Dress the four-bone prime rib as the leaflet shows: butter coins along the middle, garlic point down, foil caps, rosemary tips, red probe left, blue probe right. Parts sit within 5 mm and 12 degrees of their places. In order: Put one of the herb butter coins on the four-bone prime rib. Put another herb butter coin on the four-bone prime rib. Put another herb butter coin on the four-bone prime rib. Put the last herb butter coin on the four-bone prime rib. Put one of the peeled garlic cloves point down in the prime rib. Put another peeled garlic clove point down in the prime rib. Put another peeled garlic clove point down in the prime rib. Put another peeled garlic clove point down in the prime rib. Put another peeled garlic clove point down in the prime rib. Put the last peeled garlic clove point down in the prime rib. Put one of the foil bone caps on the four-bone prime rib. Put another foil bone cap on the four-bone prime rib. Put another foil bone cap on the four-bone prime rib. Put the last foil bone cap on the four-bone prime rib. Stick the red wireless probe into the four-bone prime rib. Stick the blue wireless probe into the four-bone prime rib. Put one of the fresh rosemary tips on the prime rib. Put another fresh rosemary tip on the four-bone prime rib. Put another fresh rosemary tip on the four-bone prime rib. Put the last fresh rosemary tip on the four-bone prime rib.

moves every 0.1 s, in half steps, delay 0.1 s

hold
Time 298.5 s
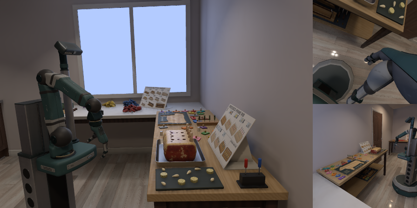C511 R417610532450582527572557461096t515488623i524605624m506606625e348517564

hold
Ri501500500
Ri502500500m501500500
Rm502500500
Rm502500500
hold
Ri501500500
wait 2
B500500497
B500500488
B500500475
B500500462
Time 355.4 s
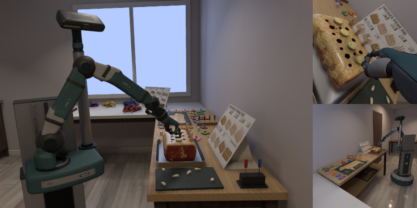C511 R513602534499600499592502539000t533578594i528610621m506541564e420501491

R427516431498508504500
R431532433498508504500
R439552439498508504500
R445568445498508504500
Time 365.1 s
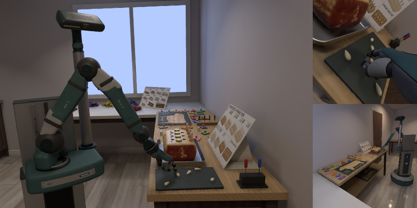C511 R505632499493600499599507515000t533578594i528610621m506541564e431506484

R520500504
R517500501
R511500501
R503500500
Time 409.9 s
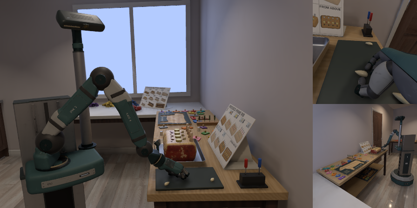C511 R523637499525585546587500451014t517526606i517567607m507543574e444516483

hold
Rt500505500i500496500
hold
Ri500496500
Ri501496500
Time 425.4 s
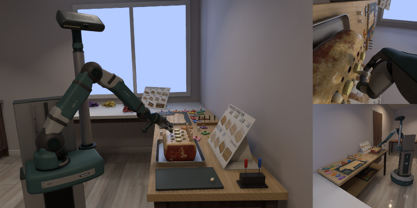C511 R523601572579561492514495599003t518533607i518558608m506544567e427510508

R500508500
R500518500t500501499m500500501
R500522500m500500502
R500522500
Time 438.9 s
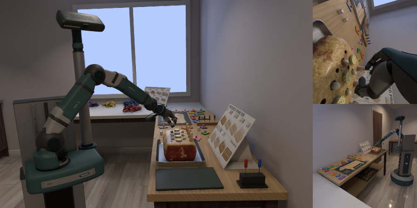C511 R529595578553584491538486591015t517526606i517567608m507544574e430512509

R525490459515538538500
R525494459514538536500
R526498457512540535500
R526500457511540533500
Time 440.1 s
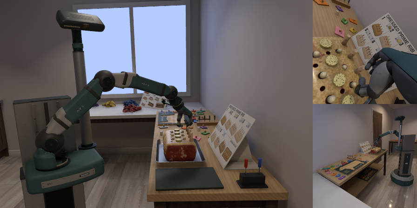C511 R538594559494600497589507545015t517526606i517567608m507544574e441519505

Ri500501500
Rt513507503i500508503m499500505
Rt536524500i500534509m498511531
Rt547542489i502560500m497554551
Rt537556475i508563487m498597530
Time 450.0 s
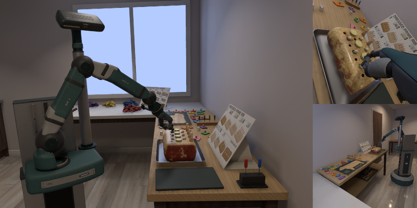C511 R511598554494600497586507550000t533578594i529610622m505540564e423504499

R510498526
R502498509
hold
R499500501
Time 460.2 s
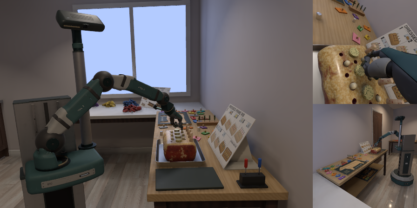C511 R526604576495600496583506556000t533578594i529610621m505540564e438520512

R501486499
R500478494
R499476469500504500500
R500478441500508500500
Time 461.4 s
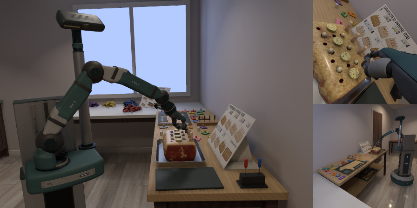C511 R527597544494600497591507541000t533578594i529610622m505540564e431508497

R502500496500500500500
hold
R497502500
R484516512500496500500
R472532523500494500500
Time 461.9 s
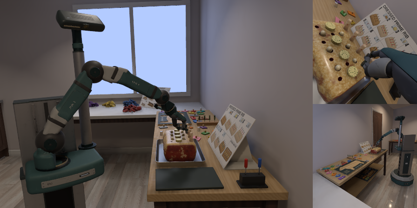C511 R527598544494600497591507541000t533578594i529610622m505540564e431508497

R478530517
R491520505
R499512501
hold
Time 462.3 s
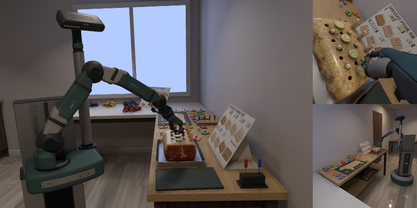C511 R523603547494600497590507543000t533578594i529610622m505540564e431509498

R501504499i500501499
R506504497
R509502498
R506502497i500498500
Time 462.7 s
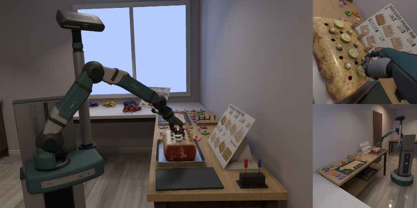C511 R524604547494600497590506543000t533578594i529612620m505540564e432509499

R503500497i500497501
hold
R501498499i500497501
R501494499
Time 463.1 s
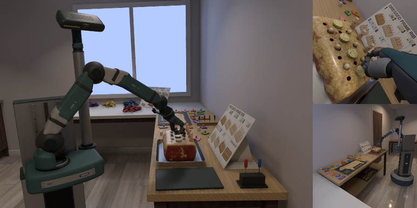C511 R524604546494600497590507543000t533578594i529610621m505540564e432509499

R500486500
R501478504
R508474536500496500500i500501500
R515476570500490500500
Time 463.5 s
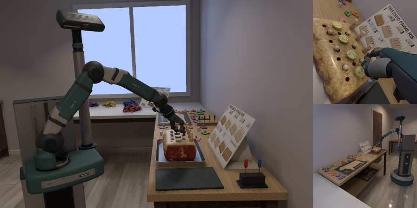C511 R525600547494600497590507543000t533578594i529608621m505540564e432510499

R521484594500486500500
R521492600500486500500
R516496586500490500500
R510498564500492500500
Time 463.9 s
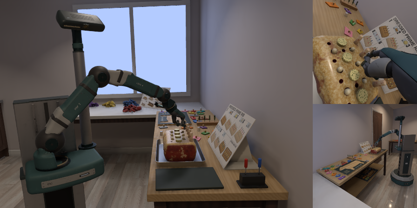C511 R529597567494600496585507551000t533578594i529610621m505540564e438518508

R505500536501496499500
R501500513
hold
hold
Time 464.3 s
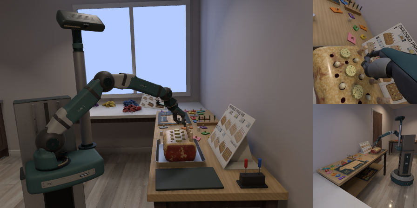C511 R530597573494600496584507554000t533578594i529610621m505540564e439520511

R488516508500498500500
R482532513500496500500
R485532511
R494520505
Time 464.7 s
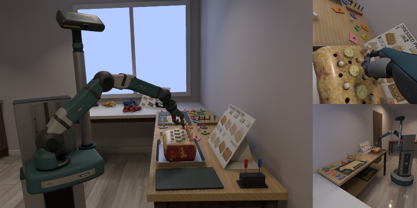C511 R528602575494600496583507555000t533578594i529610621m505540564e439521512

R499512501
R500506500
R497504500
R496502501
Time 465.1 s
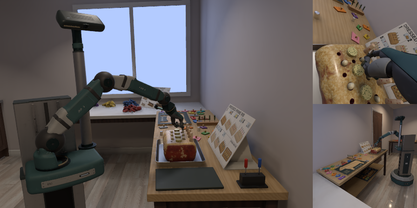C511 R528604575494600496583507555000t533578594i529610621m505540564e439521512

R494502503
R494502503
R496502501499498501500
hold
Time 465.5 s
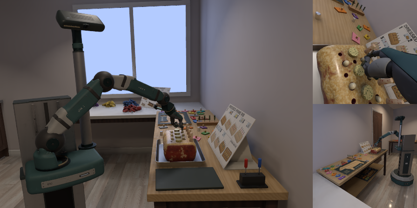C511 R527604576494600497583506555000t533578594i529610621m505540564e438521512

R500498500
R500494497
R500486497
R500478494500502500500
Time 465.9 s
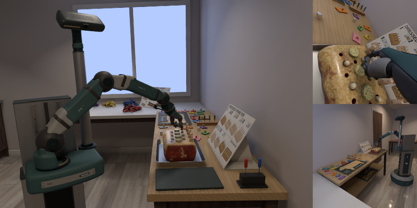C511 R526603576494600496583507556000t533578594i529610621m505540564e438520512

R500476470500504500500
R500478441500508500500
R501482421500512500500
R501488412500514500500
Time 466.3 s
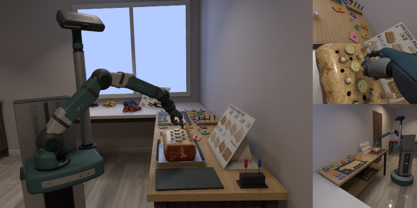C511 R527598567494600496585507552000t533578594i529610621m505540564e435515506

R502494409500514500500
R501498412499514501500
R502498425499510501500
R501500445499508501500
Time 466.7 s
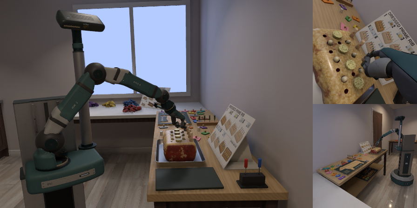C511 R527597549494600497590507543000t533578594i529610621m505540564e432509498

R502500469
R502500487500502500500
hold
hold
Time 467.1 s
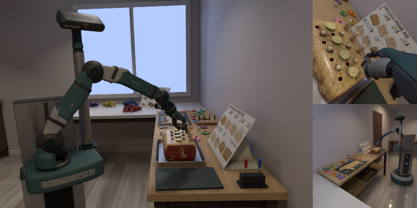C511 R527597544494600497591507540000t533578594i529610621m505540564e431508497

R484518509500496500500
R469534520500494500500
R477530516
R491520505
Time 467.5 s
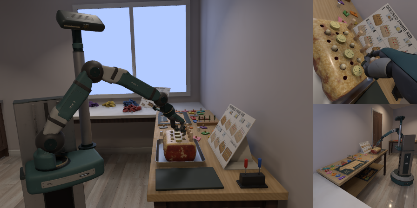C511 R523602546494600497590507543000t533578594i529610621m505540564e430508498

R497512500
R500506500
R503504500
R507502502
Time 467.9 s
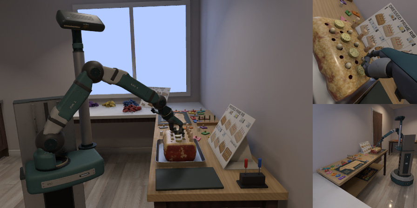C511 R523604546494600497590507543000t533578594i529610621m505540564e431509498

R508502500
R508502500
hold
hold
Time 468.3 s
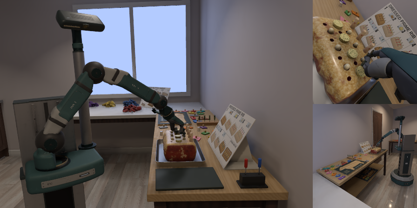C511 R525604547494600497590507542000t533578594i529610621m505540564e432510499

R500498500
R500494500
R501486499
R501478504
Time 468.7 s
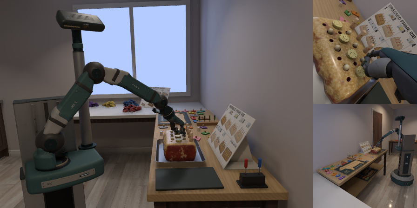C511 R525603547494600497590507542000t533578594i529610621m505540564e432509499

R507472534500494500500
R514474569500490500500
R520484593500488500500
R521492600500486500500
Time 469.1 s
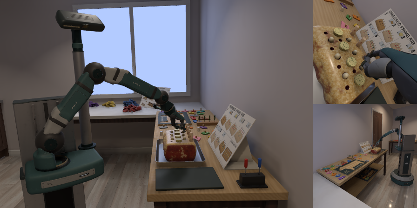C511 R527598556494600497588507547000t533578594i529610621m505540564e434513504

R516498586500488500500
R510500564501492499500
R504500534
hold
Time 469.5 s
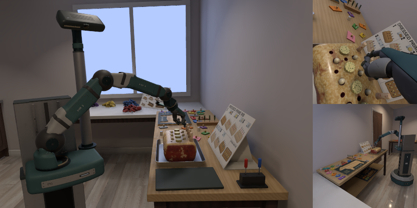C511 R530597573494600496584507553000t533578594i529610621m505540564e439520510

R499498501
R499498501500500500500
hold
hold
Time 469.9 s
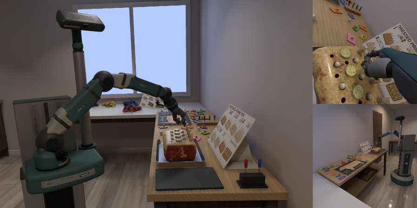C511 R530597573494600496584507553000t533578594i529610621m505540564e439520511

R493518507500498500500
R487532512
R490532509500498500500
R494520503
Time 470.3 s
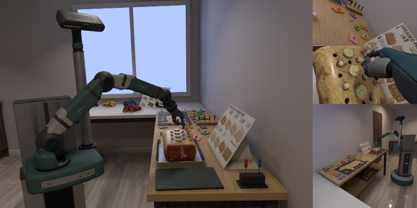C511 R529602575494600496584507554000t533578594i529610621m505540564e439521512

R497512500
R499506501
R497504503
R493502504500498500500
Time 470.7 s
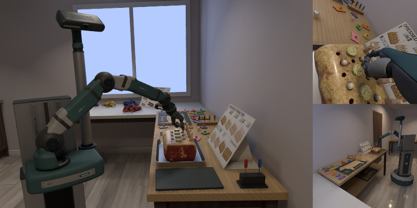C511 R528604575494600496583507555000t533578594i529610621m505540564e439521512

R491502505
R493502504
R496502501
hold
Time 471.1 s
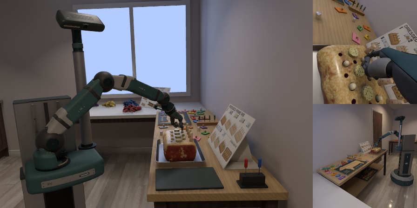C511 R527604576495600497583506555000t533578594i529610621m505540564e438521512

R500498500
R500494500
R500486500
R500476500
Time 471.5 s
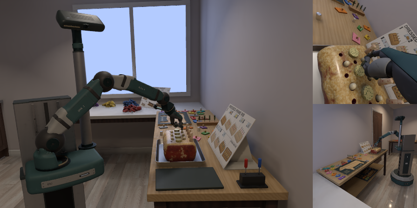C511 R527603576494600496583507555000t533578594i529610621m505540564e438520512

R506470495
R513470488500502500500
R516482485500504500500
R516494488
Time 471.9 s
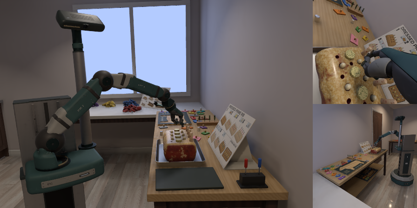C511 R528598574494600496584507554000t533578594i529610621m505540564e438520511

R510500493500502500500
R504500496
hold
hold
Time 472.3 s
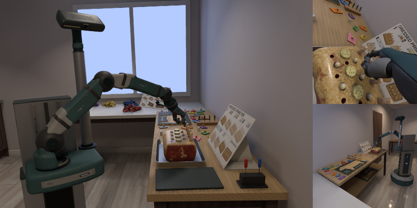C511 R530597573494600496584507553000t533578594i529610621m505540564e439520511

R499492499
R499482499
R500476500
R500476500
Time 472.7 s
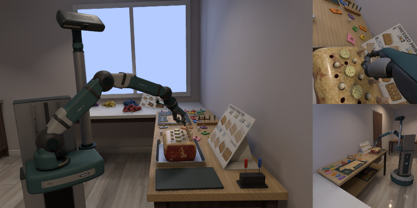C511 R530595573494600496584507553000t533578594i529610621m505540564e438519510

R500486500
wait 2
R500500500
Rt500494508i498500501
Rt497473524i493499502m500501503
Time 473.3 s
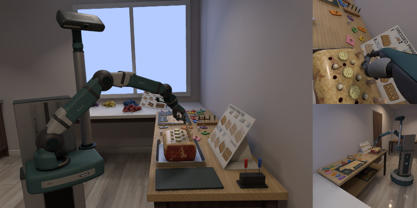C511 R530592573494600496584507553000t533578594i529610621m505540564e438519510

Rt490436532i491497502m501501505
Rt487424523i490495502m501502508
Rt486439508i492496501
Rt490462496m500502505
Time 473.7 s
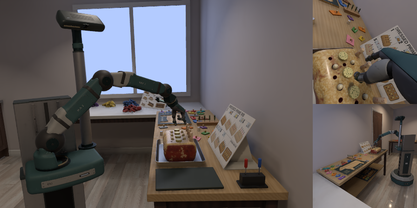C511 R530592573494600496584507553045t523514628i519607624m506541570e438519510

Rt494482496i498499500m500502503
hold
R497496497t499507500i500495501
R487486485503506500500t500515501i500487501
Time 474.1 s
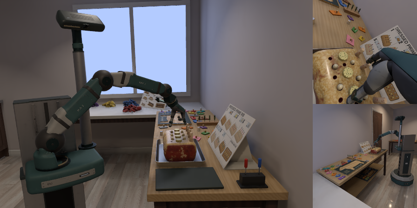C511 R530592573494600496584507553070t515488623i515603625m506544574e438519510

R473474468506512500500t500515501
R459462448510518502500t500512500i500492499
R447456435513522502500t500512500i500492499
R440460428514524501500t500513500i500489500
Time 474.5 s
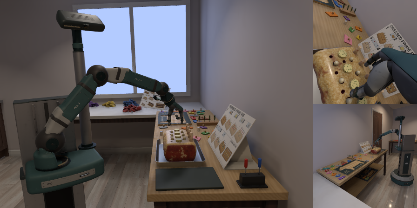C511 R524586565494600503589504545046t516506625i515590625m506544574e428508502

R437470425514526501500t500512500i500487500
R437484422514526504500t499500500i500499500
R436494420514526504500t500499500i500499500m500500499
R436498420513526502500t500501500i500496500m500499500
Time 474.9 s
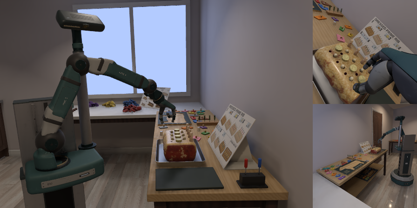C511 R510581550495599515596501527032t515516625i515580625m506544574e411497490

R437500422513526502500i500495500m500499500
R451500437510520502500t500504500i500495500m500500501
R465500456507514502500t500501500i500499500m500501500
R484502477t500501500i500499500m500500499
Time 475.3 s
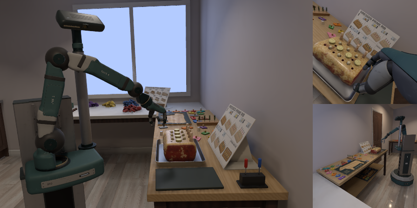C511 R498581536498597525599499511027t515518625i515576625m506543574e397493482

Ri500498500m500500499
Rt500501500
R501500499500500500500t500502500
Rt500501500i499500500m500500501
